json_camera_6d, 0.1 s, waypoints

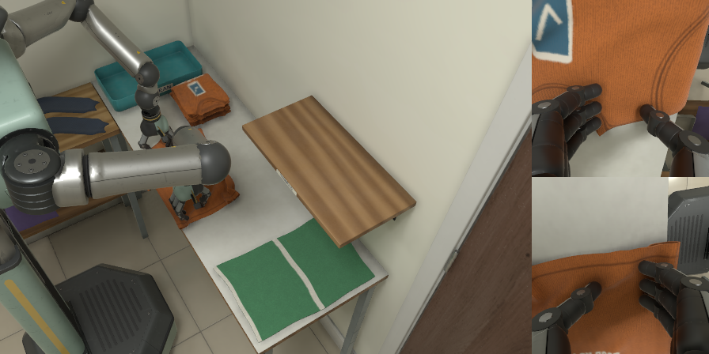R -232 96 1647, 0 62 78, -88 37 -30, 44, tips 0 -32 144, 23 29 147, 0 30 146, -23 30 146. L -370 -105 1807, 0 62 78, -88 38 -30, 44, tips 0 32 145, 23 -30 147, 0 -30 147, -23 -30 147. Base. Camera 2130, 1 -62 -78
{"right": {"position": [-0.232, 0.096, 1.647], "rotation": [0.473, 0.689, -0.549, -0.881, 0.369, -0.297], "gripper": 0.044, "thumb": [0.000, -0.032, 0.144], "index": [0.023, 0.029, 0.147], "middle": [0.000, 0.030, 0.146], "ring": [-0.023, 0.030, 0.146]}, "left": {"position": [-0.370, -0.105, 1.807], "rotation": [0.482, 0.687, -0.544, -0.876, 0.377, -0.301], "gripper": 0.044, "thumb": [0.000, 0.032, 0.145], "index": [0.023, -0.030, 0.147], "middle": [0.000, -0.030, 0.147], "ring": [-0.023, -0.030, 0.147]}, "base": [0.000, 0.000, 0.000]}

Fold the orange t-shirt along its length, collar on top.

{"right": {"position": [-0.233, 0.099, 1.650], "rotation": [0.466, 0.693, -0.550, -0.885, 0.372, -0.281], "gripper": 0.044, "thumb": [0.000, -0.032, 0.144], "index": [0.023, 0.030, 0.147], "middle": [0.000, 0.030, 0.146], "ring": [-0.023, 0.030, 0.146]}, "left": {"position": [-0.370, -0.102, 1.810], "rotation": [0.482, 0.687, -0.543, -0.876, 0.376, -0.302], "gripper": 0.043, "thumb": [0.000, 0.032, 0.145], "index": [0.023, -0.030, 0.147], "middle": [0.000, -0.030, 0.147], "ring": [-0.023, -0.030, 0.147]}, "base": [0.001, 0.000, 0.000]}
